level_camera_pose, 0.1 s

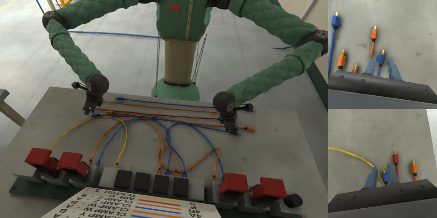R -372 708 512, -50 87 0, 1 0 100, 28. L 347 727 414, 49 87 -11, -21 0 -98, 31. Base. Camera 764, 1 81 59, 100 -1 0
R407677378450587500501500600028 L587682353549587489479500402031 B500500500

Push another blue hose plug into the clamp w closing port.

R404682378450587500501500600028 L587686353549587489479500402031
